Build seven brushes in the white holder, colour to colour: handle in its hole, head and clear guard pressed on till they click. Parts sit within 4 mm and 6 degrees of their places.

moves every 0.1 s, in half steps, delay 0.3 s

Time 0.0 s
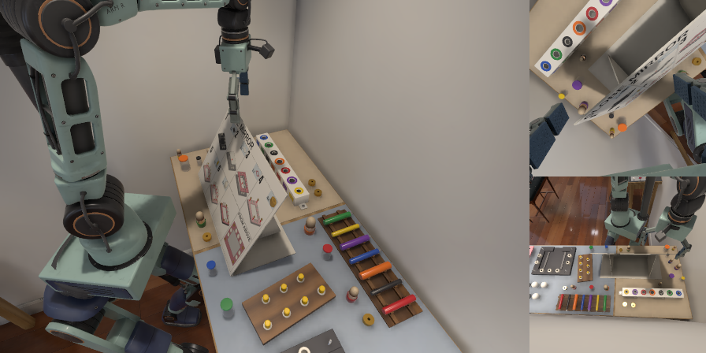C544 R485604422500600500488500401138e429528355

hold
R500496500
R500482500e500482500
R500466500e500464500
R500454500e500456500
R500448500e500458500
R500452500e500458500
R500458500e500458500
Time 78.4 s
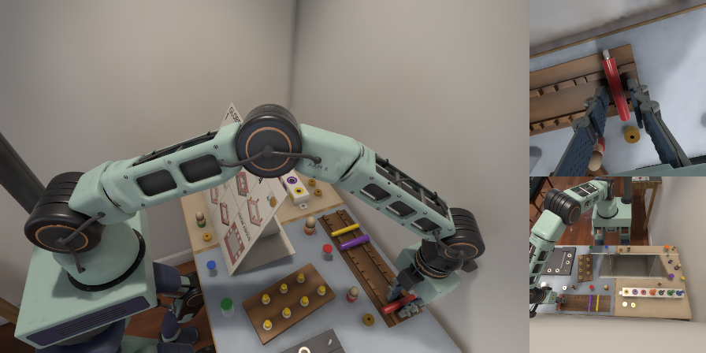C544 R581670314500600500536500407030e503563331

hold
R500500500
hold
hold
hold
hold
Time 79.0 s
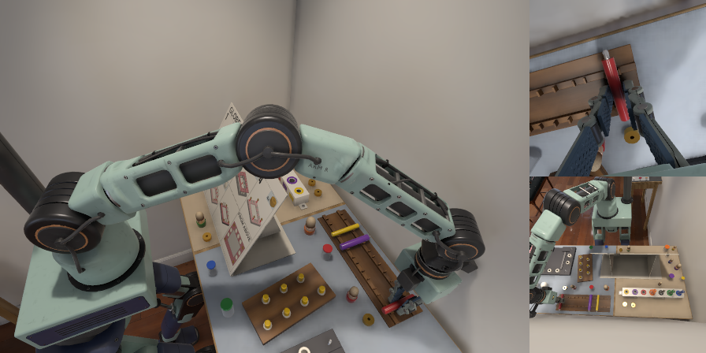C544 R581670314500600500536500407014e503563331

hold
R500490500
R497480505500502500500
R491464514500508500500
R484452528500516500500
R474446547500526500500
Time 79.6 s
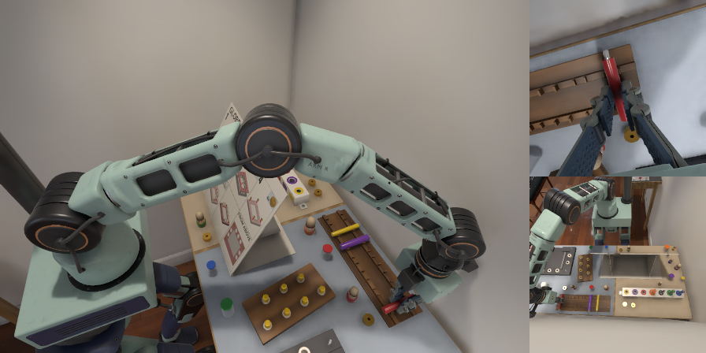C544 R581668314500600500535500407014e503561331

R464446564500534500500
R458452574500540502500e459450561
R455460579500542502500
R454474583500544502500
R452486584500544502500
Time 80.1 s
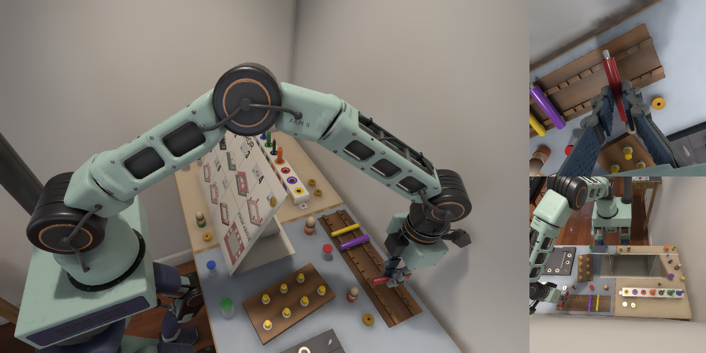C544 R571653330501600500505500400014e494547342

R451500586500542502500
R451510588500542502500
R451514588500544502500
R451514588500544500500
R450512590500544500500
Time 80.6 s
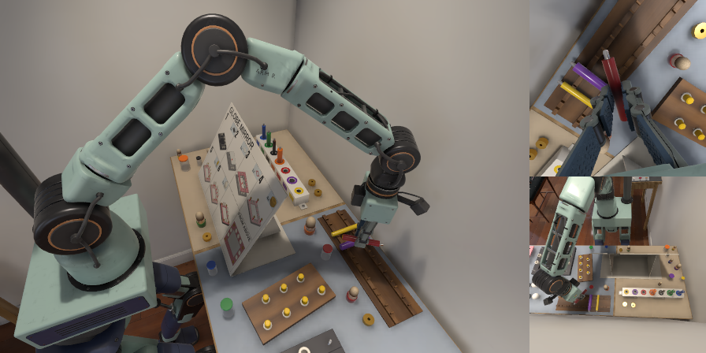C544 R559652351500600500468500405014e482540358

R450512590500542500500e456502558
R451514588500542502500
R449516588500544502500
R451514588500544500500
R451514588500544500500
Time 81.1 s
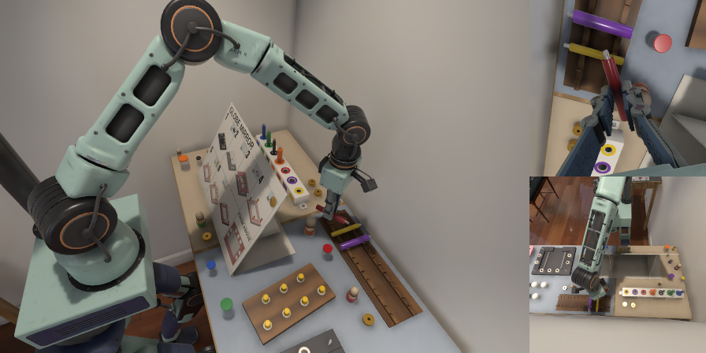C544 R545655376500600500433500426014e470539373

R457514578500540500500
R464516564502534500500
R477514541502524500500
R487512524500514502500
R496508509500506502500
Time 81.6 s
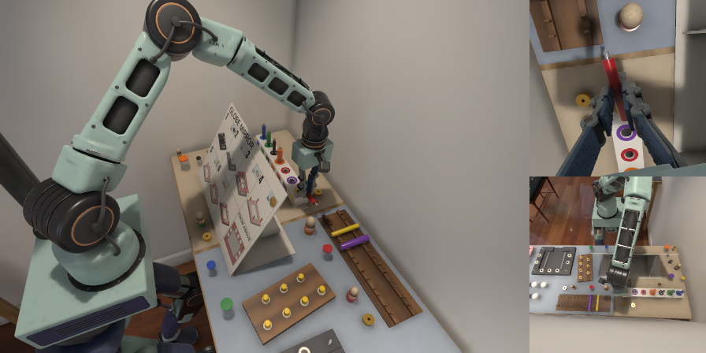C544 R532660397500600500410500457014e459542384

hold
hold
hold
R500504500502502500500
R500510500
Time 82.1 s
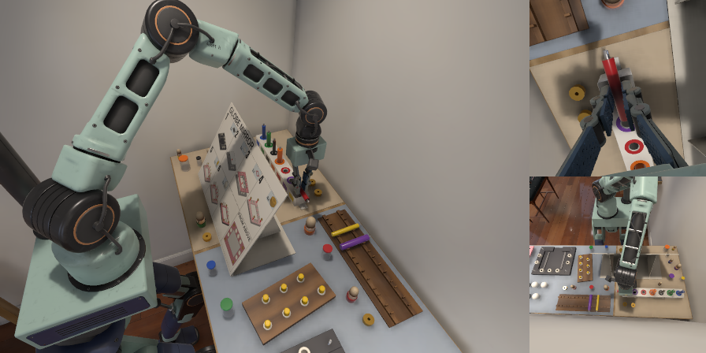C544 R530661400500600500407500463014e458543386

R502512500502502500500
R502510500500502500512
hold
hold
hold
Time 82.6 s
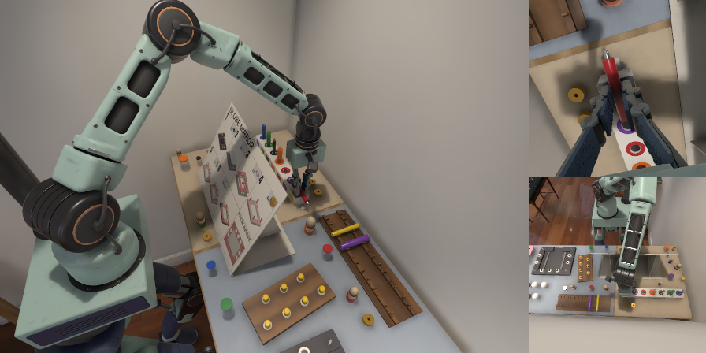C544 R530663400500600501406500465014e459544386

R500502498502500501500
R501500496509500504500
R502498493518500506500
R502498491525500508500e534484461
R503496489529500509500
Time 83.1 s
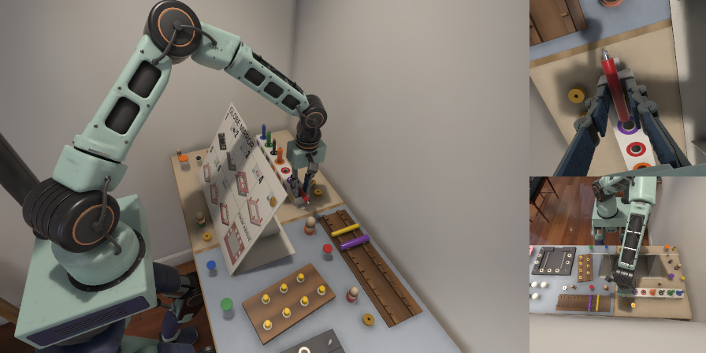C544 R531663400498600504406500465026e460543385

R505496488531500511500
R505496488534500512500
R505498488531498511500
R505498488531498511500
R503500489534500512500
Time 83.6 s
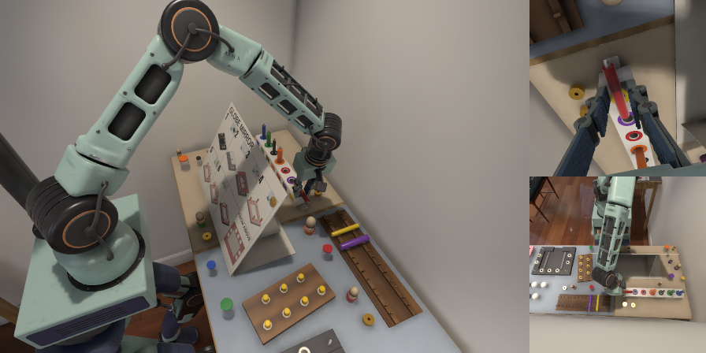C544 R532663397488594531406500465026e472540371

R503502489534500512500
R504502491529500511500
R502504493527500510500
R503504495522500507500
R501504496515500504500
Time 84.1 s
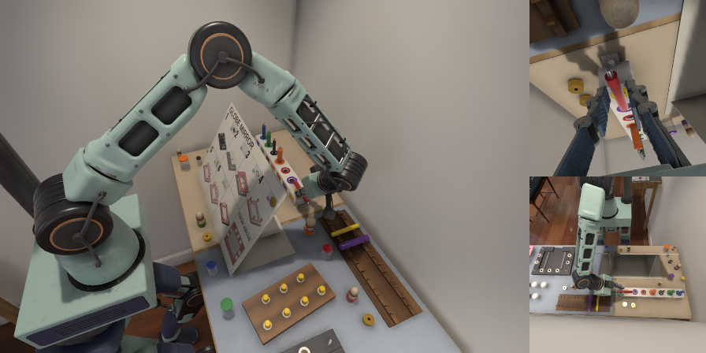C544 R533663394478579557407500464026e486545357

hold
R500500500
R500500500500500500500
hold
hold
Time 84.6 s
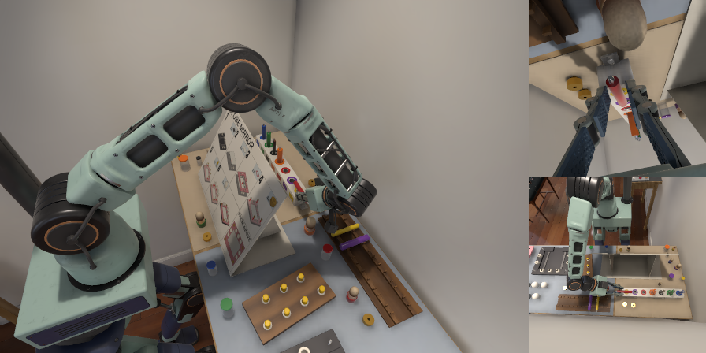C544 R533663394475571566407501464026e491549352

R501498498
R503498497500500502482
hold
hold
hold
hold
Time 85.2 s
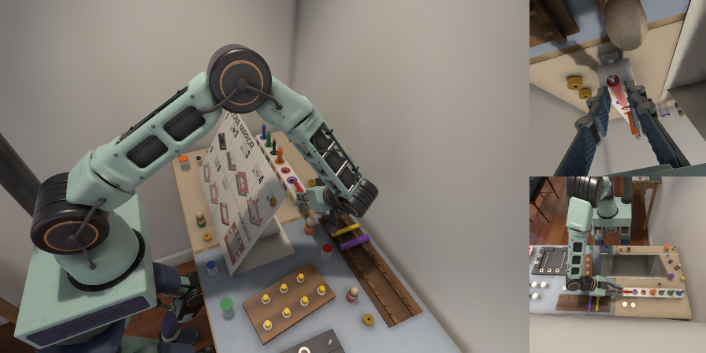C544 R534663393474571566407500464015e492549352

hold
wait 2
R498492500501498498500
R499484502503492495500
R496478509507482488500
R494476518514470480500
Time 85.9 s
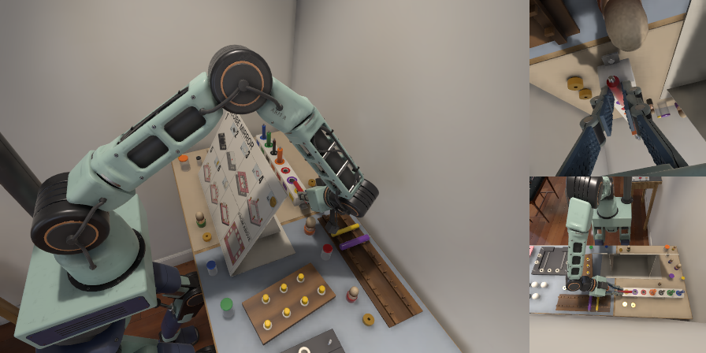C544 R533662393474570566407501464014e491549352

R490476525520456473500e502504500
R489480529526446465500e506510501
R487484532529444460500
R489486529531446458500
R489486529530448456500
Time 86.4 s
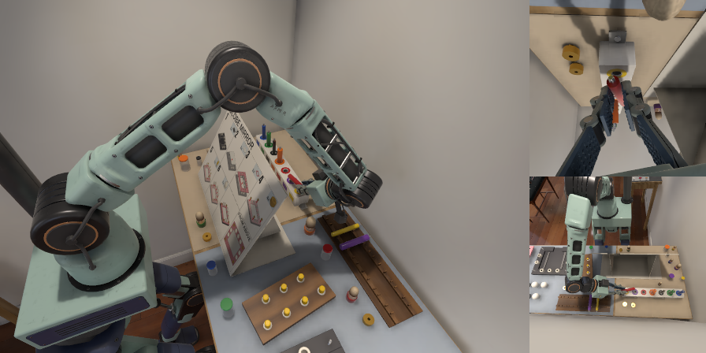C544 R531656399467566567427527437014e491548351

R489484529532448455500
R489484529532448453500
R489486529531452451500
R488486528531452447500
R490486527530452445500
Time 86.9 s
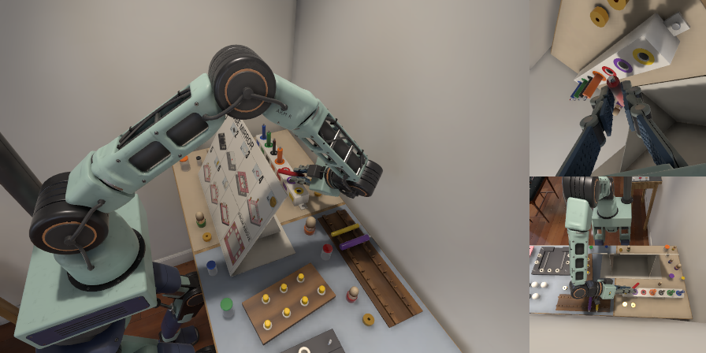C544 R528652407459561568484568429014e493549349

R490486527530454445500e490486500
R490488527528454444500
R490488527525454442500
R492488525523456443500
R492488525523456441500
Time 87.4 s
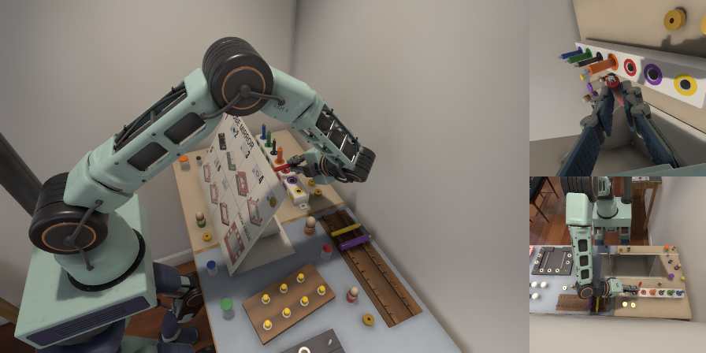C544 R525649414460562567550576459014e490546349

R489488523523456441500
R491490523521454441500
R494496518517456442500
R495504514516458445500
R498508509513464454500e493490498
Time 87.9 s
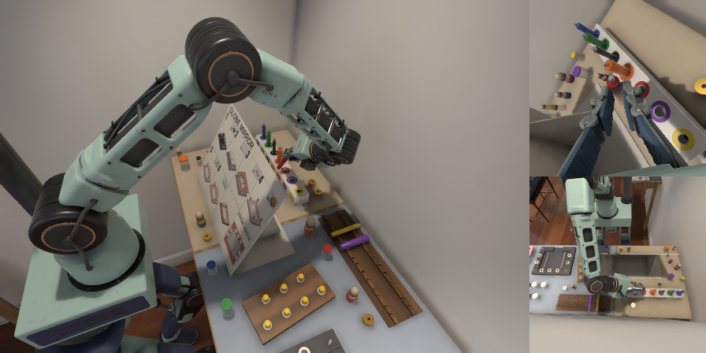C544 R522646421467567567592540505014e486539347

R499508504510474467500
R500508502505484478500
R500504500502492489500
hold
hold
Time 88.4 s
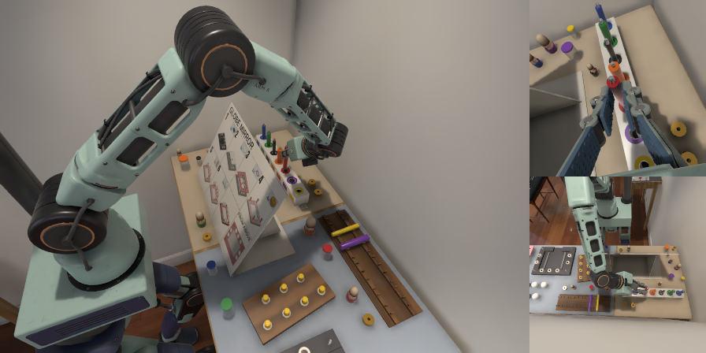C544 R521647423475571566594501535014e485537345

R502502500
R502508500
R500512500
R500512502
R500510500
R500510500
